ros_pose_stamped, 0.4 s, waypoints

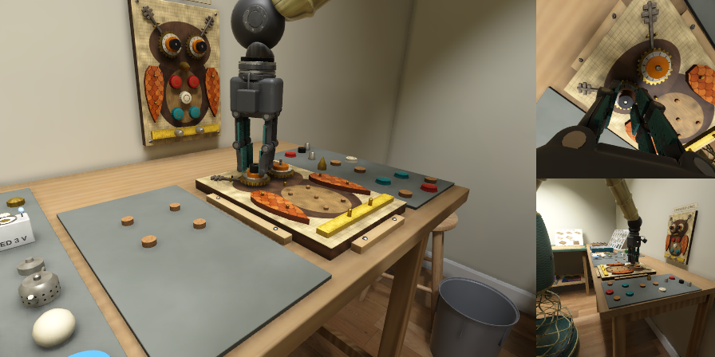R 708 -153 844, 0 0 -100, -88 -48 0, 29. Camera 288 202 1008, 69 -64 -34, -67 -74 3
pose: {position: {x: 0.7075, y: -0.1530, z: 0.8444}, orientation: {x: 0.860, y: -0.511, z: 0.001, w: 0.001}}
gripper: {position: 0.0286}

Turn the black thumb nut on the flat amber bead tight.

pose: {position: {x: 0.7081, y: -0.1528, z: 0.8428}, orientation: {x: 0.937, y: -0.349, z: 0.001, w: 0.001}}
gripper: {position: 0.0000}
